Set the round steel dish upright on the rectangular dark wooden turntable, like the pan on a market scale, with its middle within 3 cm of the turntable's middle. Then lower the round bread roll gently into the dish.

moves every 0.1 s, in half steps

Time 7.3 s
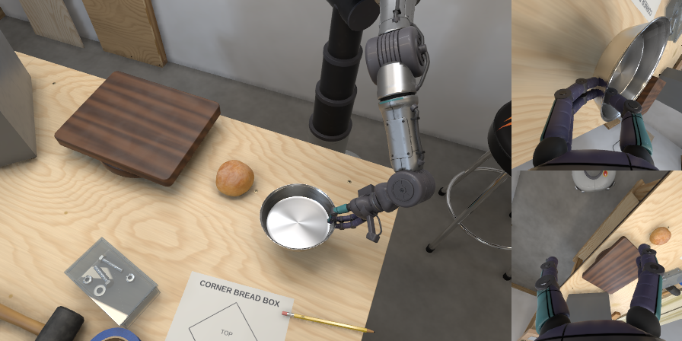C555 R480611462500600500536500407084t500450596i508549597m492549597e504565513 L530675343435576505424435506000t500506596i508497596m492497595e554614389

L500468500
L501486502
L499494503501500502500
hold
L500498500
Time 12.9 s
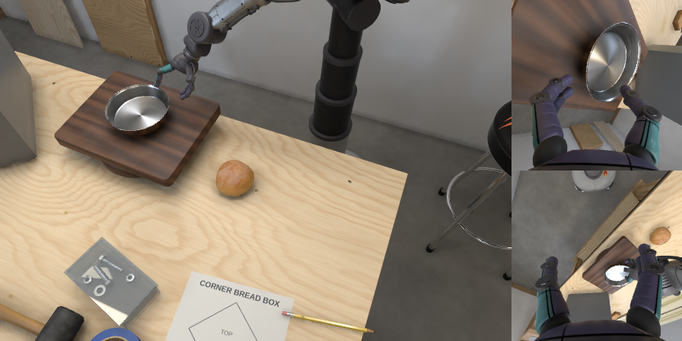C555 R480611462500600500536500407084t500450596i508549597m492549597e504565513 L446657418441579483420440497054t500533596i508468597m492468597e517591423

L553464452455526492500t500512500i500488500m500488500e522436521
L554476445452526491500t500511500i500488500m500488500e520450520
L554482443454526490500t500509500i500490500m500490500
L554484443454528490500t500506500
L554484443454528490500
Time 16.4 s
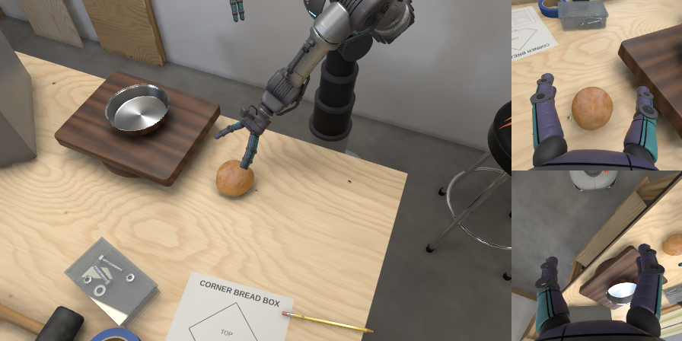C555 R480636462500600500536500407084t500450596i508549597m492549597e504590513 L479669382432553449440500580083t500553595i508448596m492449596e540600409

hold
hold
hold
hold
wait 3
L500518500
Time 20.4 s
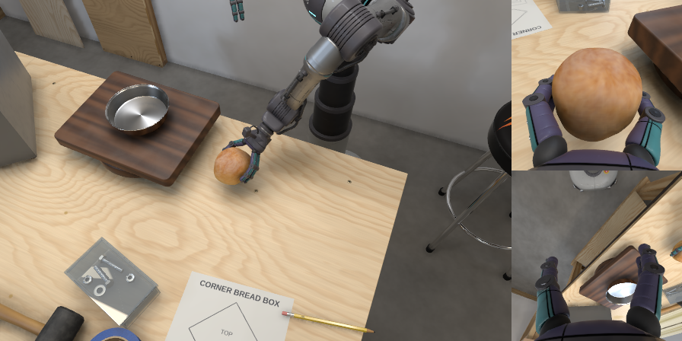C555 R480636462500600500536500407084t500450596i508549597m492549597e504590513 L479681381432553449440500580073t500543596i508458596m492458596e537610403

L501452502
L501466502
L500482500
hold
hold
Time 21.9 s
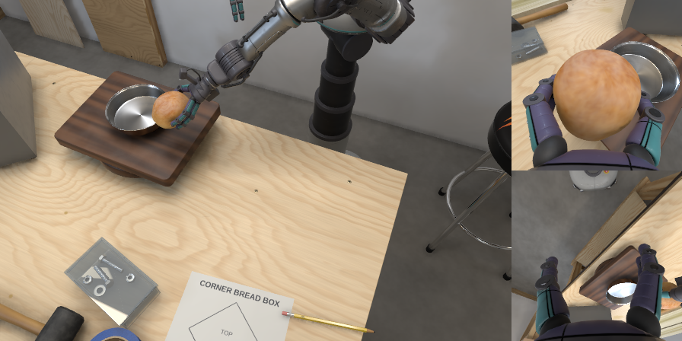C555 R480636462500600500536500407084t500450596i508549597m492549597e504590513 L446656402419553477474501596073t500542596i508458596m492458596e528601420

L401494562500532500500
L407498557501530502500
L416500548501528502500
L436510537500522500500
L457522526498514501500
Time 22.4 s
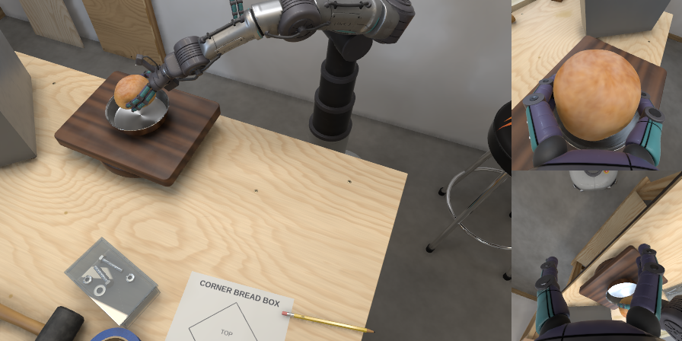C555 R480636462500600500536500407084t500450596i508549597m492549597e504590513 L424658416416554498498500600073t500542596i508458596m492458596e514619428

L477534512499508503500
L493544503
L499538498
L500528500
L500520500
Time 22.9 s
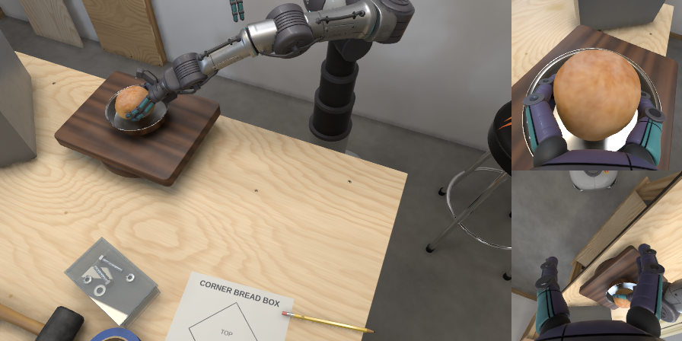C555 R480636462500600500536500407084t500450596i508549597m492549597e504590513 L422668417415553500501501600073t500542596i508458596m492458596e511630428

L500518500
L500518500
L501514502
L501508502
hold
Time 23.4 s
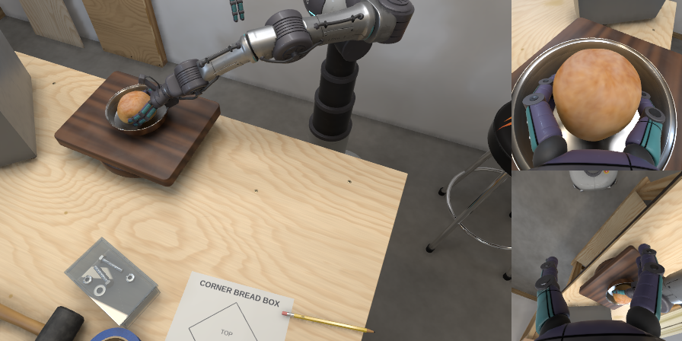C555 R480636462500600500536500407084t500450596i508549597m492549597e504590513 L422671417415553500501501600073t500542596i508458596m492458596e511633428

hold
Lt500503501i500498502m500498502
Lt500507500i500495500m500495500
Lt500507499i500494499m500494499
Lt500508498i500492498m500492498
Lt500507497
Li500494498m500494498
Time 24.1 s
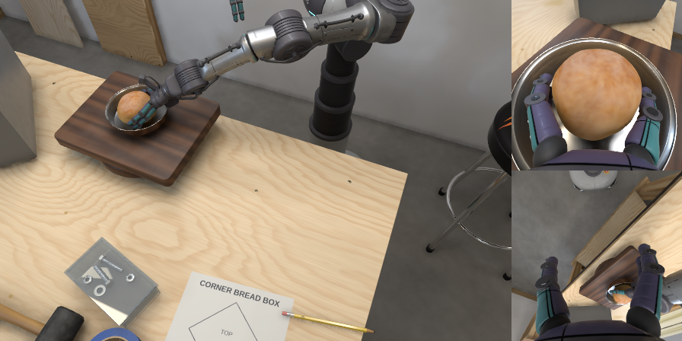C555 R480636462500600500536500407084t500450596i508549597m492549597e504590513 L422671417415553500501501600083t500554594i508448595m492448595e511633428

Li500496499
hold
hold
L502482499m500499500
L504464500
L509452500
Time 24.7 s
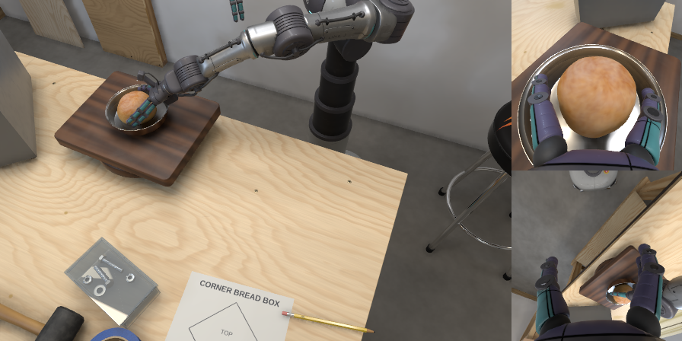C555 R480636462500600500536500407084t500450596i508549597m492549597e504590513 L422668417415553500501501600083t500555593i508445594m492445594e511629428

L513446499
L522444499
L533446501
L548440500
L564436500
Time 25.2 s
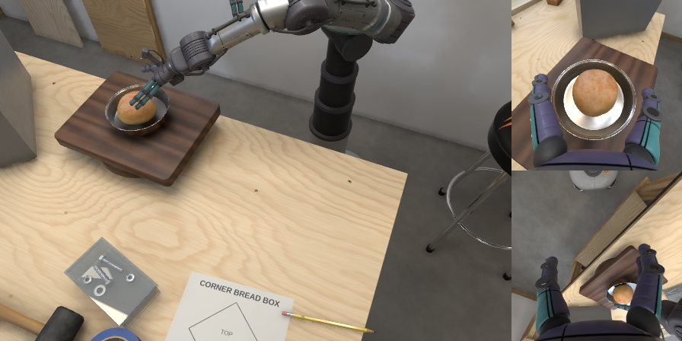C555 R480636462500600500536500407084t500450596i508549597m492549597e504590513 L430652417415553500500501600083t500555593i508445594m492445594e518611425

L566438501
L560446502
L544460500
L529474500
L513486501
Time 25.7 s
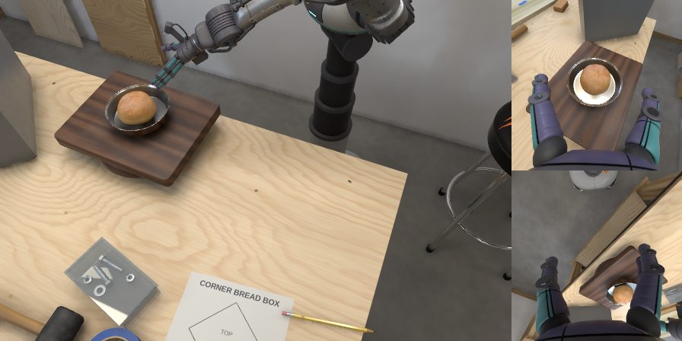C555 R480636462500600500536500407084t500450596i508549597m492549597e504590513 L444639417415553500500501600083t500555593i508445594m492445594e532596423

L504496500
hold
hold
hold
hold
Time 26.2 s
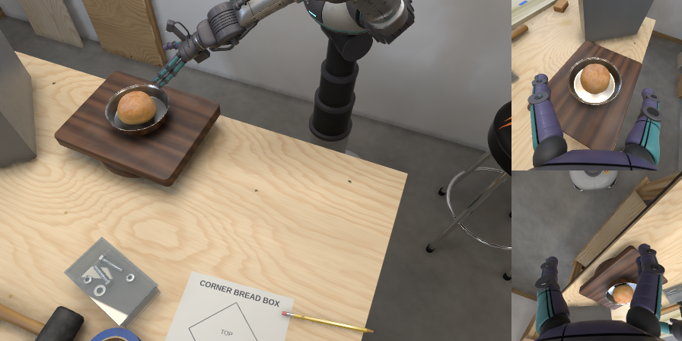C555 R480636462500600500536500407084t500450596i508549597m492549597e504590513 L444639417415553500501501600083t500555593i508445594m492445594e532595423

hold
hold
hold
hold
hold
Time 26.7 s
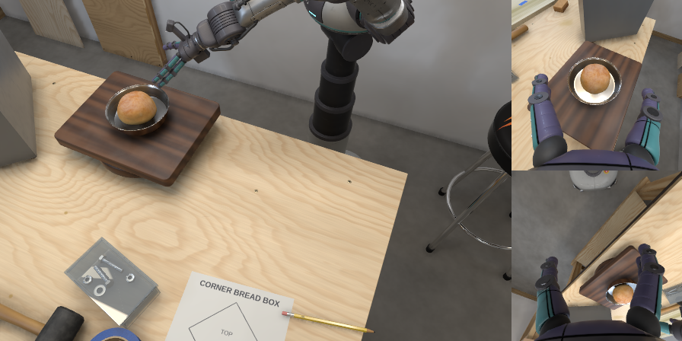C555 R480636462500600500536500407084t500450596i508549597m492549597e504590513 L444639417415553500501501600083t500555593i508445594m492445594e532595423

done
